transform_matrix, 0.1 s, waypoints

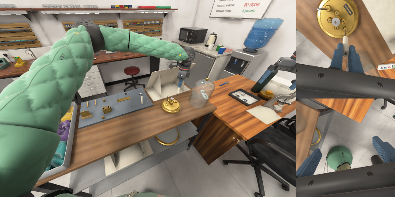R 617 -624 322, 1 0 -100, -40 -91 0, 110. L 761 -188 201, 1 0 -100, 91 -41 1, 12. Base. Head 4 41. Camera 146 -2 602, 75 5 -66, 7 -100 -1
right matrix: 0.915 -0.404 0.006 0.617 -0.404 -0.915 0.000 -0.624 0.006 -0.002 -1.000 0.322; gripper: 0.110
left matrix: 0.406 0.914 0.007 0.761 0.914 -0.406 0.000 -0.188 0.003 0.006 -1.000 0.201; gripper: 0.012
base: 0.000 0.000 0.000
head: 0.068 0.715

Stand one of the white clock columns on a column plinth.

right matrix: 0.915 -0.403 0.004 0.618 -0.403 -0.915 0.001 -0.624 0.003 -0.002 -1.000 0.322
left matrix: 0.406 0.914 0.007 0.761 0.914 -0.406 0.007 -0.188 0.009 0.004 -1.000 0.173; gripper: 0.008
base: 0.000 0.000 0.001
head: 0.071 0.710
